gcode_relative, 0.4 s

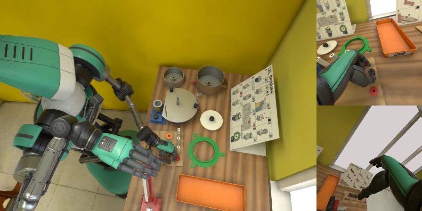R 452 -219 571, 49 -9 -87, 85 -15 50, 96, tips 15 -12 123, 21 106 124, 4 106 125, -13 107 122, -28 104 102. L 482 -74 43, 12 -40 -91, -96 -28 0, 19, tips 15 -23 124, 15 -71 125, 6 -44 74, -10 -40 66, -21 -39 60. Base. Camera 574 -343 1129, -18 47 -86, 97 22 -8

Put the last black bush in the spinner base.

T2 G91 G1 X-0.2 Y0.1 Z-14.6 A0.0 B0.0 C0.0 S19.4
